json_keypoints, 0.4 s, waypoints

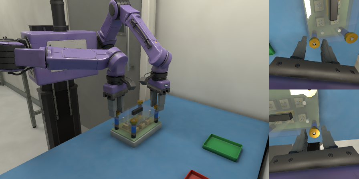R 503 19 113, 1 0 -100, 24 -97 0, 39. L 570 188 113, 0 0 -100, -99 17 0, 39. Base. Camera 1050 -369 457, -70 62 -35, 66 75 1
{"right": {"points": [502.2, 19.1, 233.4, 495.8, 47.4, 113.3, 510.0, -9.6, 113.5]}, "left": {"points": [569.9, 187.8, 232.8, 540.7, 192.7, 112.7, 599.1, 182.6, 112.8]}, "base": [0.0, 0.0, 0.000]}

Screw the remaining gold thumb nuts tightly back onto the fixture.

{"right": {"points": [502.4, 19.2, 233.3, 506.4, 28.6, 113.3, 498.3, 10.3, 113.2]}, "left": {"points": [569.0, 188.0, 232.5, 562.3, 195.4, 112.5, 576.0, 180.5, 112.6]}}
